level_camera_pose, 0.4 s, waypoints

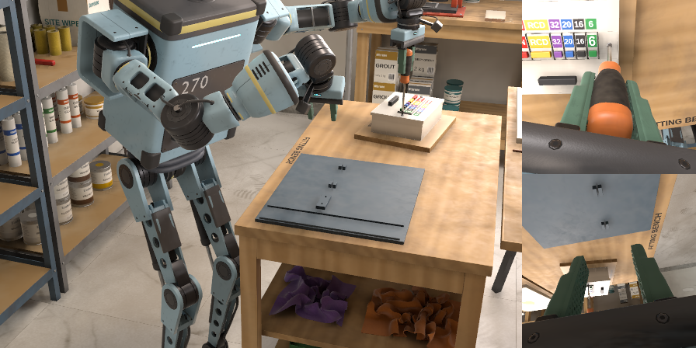R 142 576 1557, 14 83 54, -97 0 25, 44. L 422 594 1993, 1 100 -1, -68 0 -73, 29. Base. Camera 1678, 0 43 90, 100 1 0
R535644639514583554403500525044 L606649748501600499432500427029 B500500500

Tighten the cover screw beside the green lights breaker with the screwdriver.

R536644639 L606650748500600500400500504000
